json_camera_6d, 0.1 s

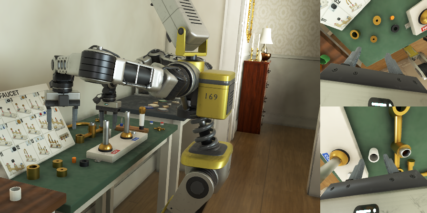R -250 89 1627, -6 98 20, -94 -13 32, 55. L -335 66 1163, -7 98 20, 92 -2 39, 70. Base. Camera 502, 6 -98 -20
{"right": {"position": [-0.250, 0.089, 1.627], "rotation": [-0.335, 0.170, -0.927, -0.940, -0.127, 0.317], "gripper": 0.055}, "left": {"position": [-0.335, 0.066, 1.163], "rotation": [-0.385, -0.210, 0.899, 0.920, -0.019, 0.390], "gripper": 0.070}, "base": [0.000, 0.000, 0.000]}

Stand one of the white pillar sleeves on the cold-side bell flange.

{"right": {"position": [-0.250, 0.110, 1.632], "rotation": [-0.335, 0.171, -0.926, -0.940, -0.126, 0.317], "gripper": 0.055}, "left": {"position": [-0.335, 0.066, 1.163], "rotation": [-0.384, -0.209, 0.899, 0.921, -0.019, 0.389], "gripper": 0.070}, "base": [0.000, 0.000, 0.000]}
